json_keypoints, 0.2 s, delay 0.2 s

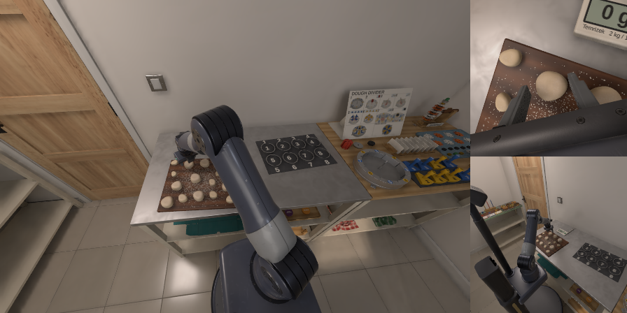R 605 297 60, 34 18 -92, 48 -88 1, 58. Base. Head -10 48. Camera 19 141 706, 66 -12 -74, -18 -98 0
{"arm": {"points": [563.5, 275.3, 170.7, 585.9, 331.6, 59.9, 623.5, 262.9, 60.3]}, "base": [0.0, 0.0, 0.000], "head": [-0.176, 0.839]}

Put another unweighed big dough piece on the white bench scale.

{"arm": {"points": [564.1, 274.8, 143.7, 587.8, 329.1, 33.2, 622.5, 265.7, 33.2]}}
